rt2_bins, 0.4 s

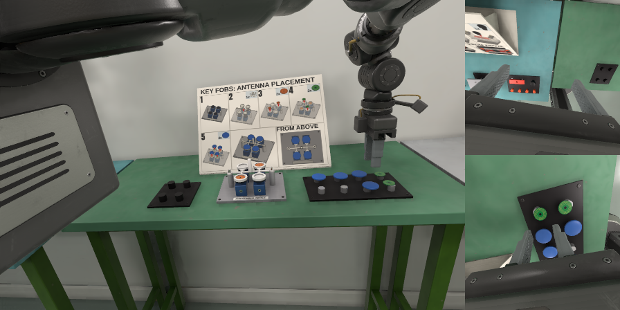R 595 -523 66, 0 0 -100, -99 -16 0, 36. L 564 386 346, 0 0 -100, 0 -100 0, 110. Base. Camera -61 -374 348, 88 30 -36, 28 -95 -12

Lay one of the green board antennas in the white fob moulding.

0 128 113 120 128 127 128 172 128 128 128 128 128 128 0 128 128 128
